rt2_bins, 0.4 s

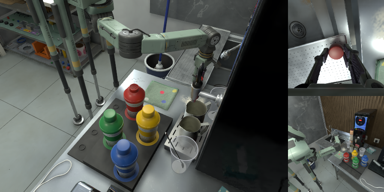R 747 152 818, 0 0 -100, -9 -100 0, 44. Base. Camera 1034 -684 1578, -42 54 -73, 79 62 0

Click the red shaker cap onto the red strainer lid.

0 114 92 169 128 128 128 182 128 128 128
